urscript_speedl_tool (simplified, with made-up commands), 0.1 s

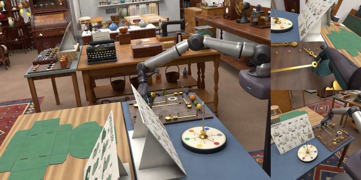R 21 686 1483, 31 94 -16, -47 0 -88, 7, tips 15 30 124, 15 61 126, 7 44 69, -10 40 61, -21 40 55. Base. Camera 736, -3 36 93, 100 9 0

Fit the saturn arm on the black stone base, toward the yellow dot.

speedl(in_tool([0.180, 0.043, -0.090, -0.24, 0.00, 0.65]), a=5)
rq_move(255)
set_thumb([0.000, 0.000, 0.000])
set_index([0.000, 0.000, 0.000])
set_middle([0.000, 0.000, 0.000])
set_ring([0.000, 0.000, 0.000])
set_little([0.000, 0.000, 0.000])
set_base([0.000, 0.000, 0.00])
